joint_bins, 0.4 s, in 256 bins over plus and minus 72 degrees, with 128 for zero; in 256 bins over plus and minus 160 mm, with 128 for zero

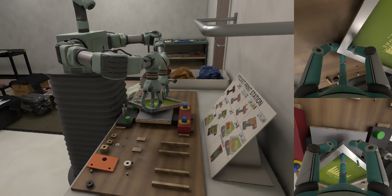R joints 88 36 -98 113 -135 115 63, 442 -194 101, -2 -21 -98, -91 40 -7, 36, tips 0 -26 147, 23 13 146, -22 13 147. L joints 92 34 -118 109 -110 63 -16, 449 121 31, -1 -19 -98, 30 -94 18, 21, tips 0 20 145, 17 -9 146, -14 -9 145. Torso joints 328. Base. Camera 620 -1028 521, -22 90 -39, 98 21 -6

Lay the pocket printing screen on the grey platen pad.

128 128 128 128 128 128 128 40 128 134 128 124 126 128 132 126 128 128 128 128 128 128 128 128 11 128 128 128 128 128 128 128 128 128 128 128 128 128
